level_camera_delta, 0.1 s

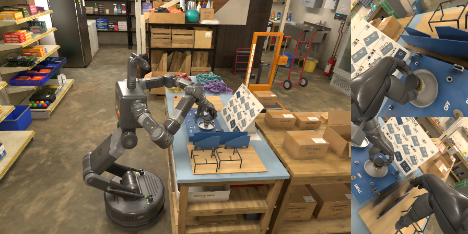R 200 720 1288, 0 100 0, 87 0 49, 96, tips 15 -12 123, 21 106 124, 4 106 125, -13 107 122, -28 104 102. L 250 836 1486, 0 100 0, -91 0 41, 39, tips 15 -20 124, 24 -74 125, 6 -74 125, -10 -42 56, -22 -42 51. Base. Camera 962, 2 49 87, 100 -3 0

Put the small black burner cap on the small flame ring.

R500500500 L499501502500500500485t501484497i499508498m500507498r499500501l501501501 B500500500
